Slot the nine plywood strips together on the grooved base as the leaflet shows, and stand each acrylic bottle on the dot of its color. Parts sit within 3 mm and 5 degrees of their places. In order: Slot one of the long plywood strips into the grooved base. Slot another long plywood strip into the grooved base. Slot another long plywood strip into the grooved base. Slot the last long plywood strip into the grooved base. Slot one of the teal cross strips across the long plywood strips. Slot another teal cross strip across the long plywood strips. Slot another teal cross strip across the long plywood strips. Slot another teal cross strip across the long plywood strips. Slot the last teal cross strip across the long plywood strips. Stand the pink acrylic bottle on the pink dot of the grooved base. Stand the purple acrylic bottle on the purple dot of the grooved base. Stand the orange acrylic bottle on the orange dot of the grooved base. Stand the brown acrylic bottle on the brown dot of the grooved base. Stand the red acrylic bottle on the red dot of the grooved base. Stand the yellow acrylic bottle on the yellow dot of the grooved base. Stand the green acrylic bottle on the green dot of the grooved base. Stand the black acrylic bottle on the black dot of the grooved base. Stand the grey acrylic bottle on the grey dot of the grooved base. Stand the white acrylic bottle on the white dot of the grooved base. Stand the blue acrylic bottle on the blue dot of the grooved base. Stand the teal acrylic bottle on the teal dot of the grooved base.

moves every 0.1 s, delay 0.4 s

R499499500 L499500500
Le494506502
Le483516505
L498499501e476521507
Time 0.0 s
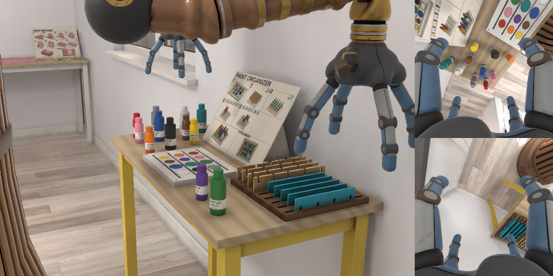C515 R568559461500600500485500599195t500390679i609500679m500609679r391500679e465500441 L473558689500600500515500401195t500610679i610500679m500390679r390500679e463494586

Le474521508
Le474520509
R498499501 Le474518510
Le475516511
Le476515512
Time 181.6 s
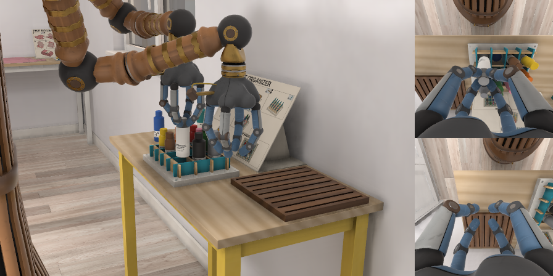C515 R515586539500600500534500594037t500472679i528500679m500528679r472500679e416541562 L481584603500600500406500533020t500519679i520500678m500479679r480500678e424512690

L498510499499500499500
L499515499
L499518499
L499518499
L500514499
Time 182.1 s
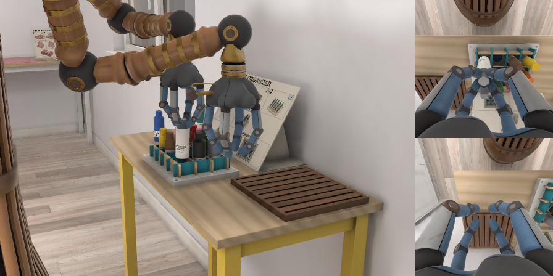C515 R515586539500600500534500594037t500472679i528500679m500528679r472500679e417541562 L480585603500600499406501533020t500519678i519500678m500479679r480500678e423513690

L500511499
L499507498
L499504499
L499501499
hold
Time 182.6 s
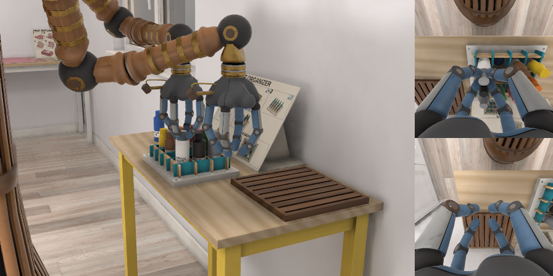C515 R515586539500600500534500594037t500472679i528500679m500528679r472500679e417541562 L480595603501600498406501533020t500519678i519500678m500480679r480500678e420516689

hold
hold
L499501499t500494497i491499496m501511495r509500496
Lt500501500i499500500m500501500r501500500
Li501500500m500499500r499500500
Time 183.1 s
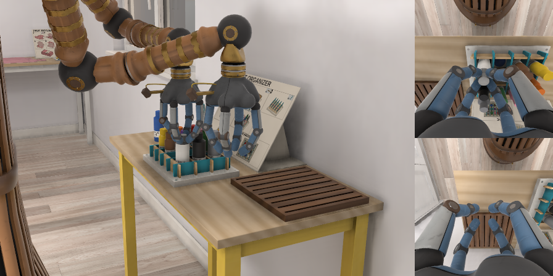C515 R515586539500600500534500594037t500472679i528500679m500528679r472500679e417541562 L480597603501600498406501533020t500519678i519500678m500480679r480500678e420517689

Lt500501500i501500500m500498500r498500500
L500500500t500502499i502500499m500498499r498500499
L500497500i502500499m500497499r497500499
L499486499t500507500i507500500m500494500r494500500e505493504
L498477501m500495500
L496475511i504500501
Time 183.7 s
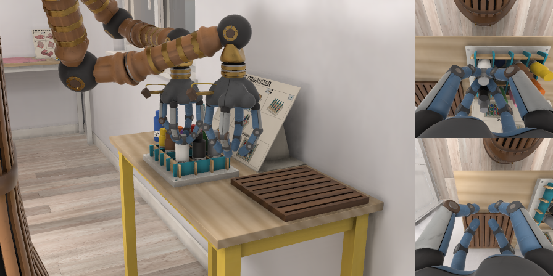C515 R515586539500600500534500594037t500472679i528500679m500528679r472500679e417541562 L480597603501600498406501533024t500521679i522500679m500477680r478500679e420517689

L493478523t500501500
L489485537
L486492547
L484498551e464481529
L485502552e464480526
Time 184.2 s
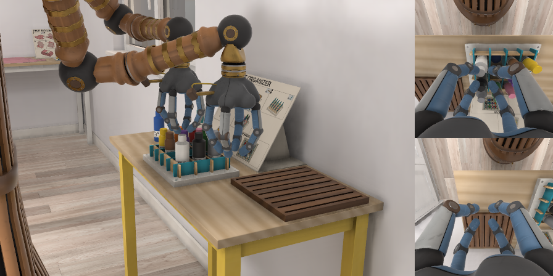C515 R515586539500600500534500594037t500472679i528500679m500528679r472500679e417541562 L479588607501600498406502533037t500528679i528500679m500472679r472500678e420513692

L485504551e463481523
L485504550
L485504550501500501500
L485504551
L485505551
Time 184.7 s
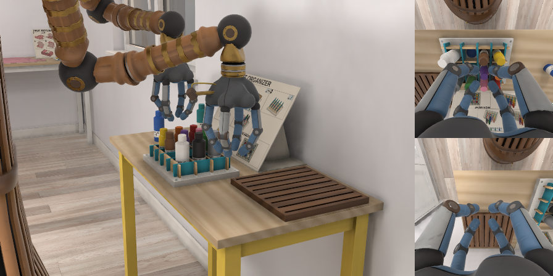C515 R515586540500600500534500594037t500472679i528500679m500528679r472500679e417541562 L472586634501600498406502533037t500528679i528500679m500472679r472500678e401504707

L485505551
L485504551e471481509
L485504551e473481508
L485504551e475483506
L485504551
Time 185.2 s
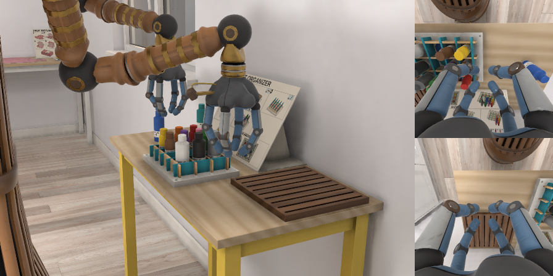C515 R515586539500600500534500594037t500472679i528500679m500528679r472500679e417542562 L464589663500600499406501534037t500528679i528500679m500472679r472500678e380494716

L486504550
L486504548
L488503538
L492501525
L496500511
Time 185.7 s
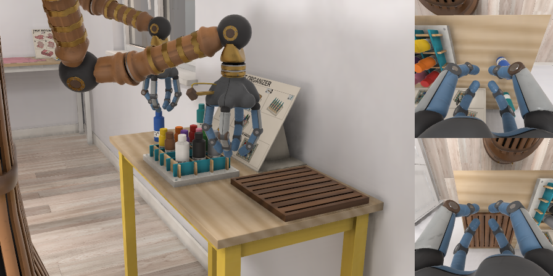C515 R515586539500600500534500594037t500472679i528500679m500528679r472500679e417541562 L456592692500600499406501534037t500528679i528500679m500472679r472500678e364485720

L499499503
hold
hold
L499499498501500500500
hold
